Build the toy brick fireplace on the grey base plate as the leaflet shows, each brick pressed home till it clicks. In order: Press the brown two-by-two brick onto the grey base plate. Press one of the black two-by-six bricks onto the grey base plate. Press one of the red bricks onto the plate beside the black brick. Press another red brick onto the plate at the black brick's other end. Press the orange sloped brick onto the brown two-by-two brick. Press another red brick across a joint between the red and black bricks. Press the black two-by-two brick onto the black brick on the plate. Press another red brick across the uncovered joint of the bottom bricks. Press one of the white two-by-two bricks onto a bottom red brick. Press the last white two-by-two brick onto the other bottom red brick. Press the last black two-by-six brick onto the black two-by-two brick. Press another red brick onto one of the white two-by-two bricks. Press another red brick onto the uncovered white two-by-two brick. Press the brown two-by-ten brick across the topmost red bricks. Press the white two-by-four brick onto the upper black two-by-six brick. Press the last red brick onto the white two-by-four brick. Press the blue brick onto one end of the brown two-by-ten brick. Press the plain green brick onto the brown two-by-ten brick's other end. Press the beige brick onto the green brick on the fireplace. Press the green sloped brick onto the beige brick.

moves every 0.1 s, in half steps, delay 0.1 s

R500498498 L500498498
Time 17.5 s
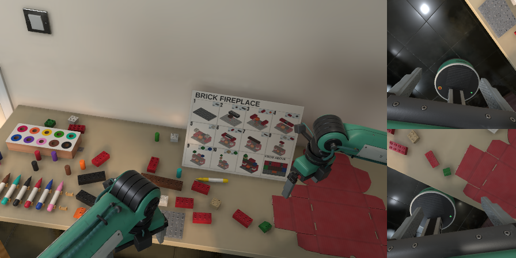C543 R598687397501600500585499552110e688645383 L488684343500600500585500552110e437642265

B501501499
B503505496
B505511492
B508516488
B512521484
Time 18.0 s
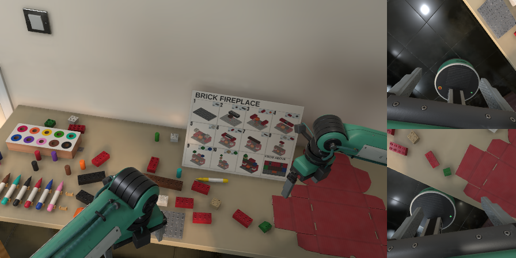C543 R598687397501600500586500551110e687645382 L487684345500600500586500551110e435642267

L498500496 B515526480
B517531475
B520536472
B522539469
B525544465
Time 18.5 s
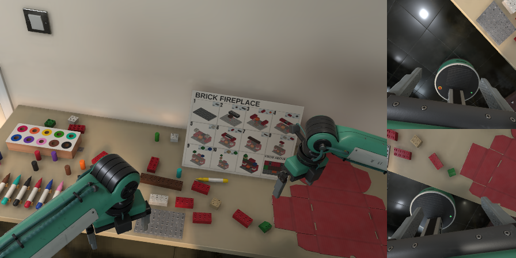C543 R591687395501600500591499542110e678645371 L475684354500600500591500542110e415642283

B527547463
B529551460
B530553458
B532556456
B534559453
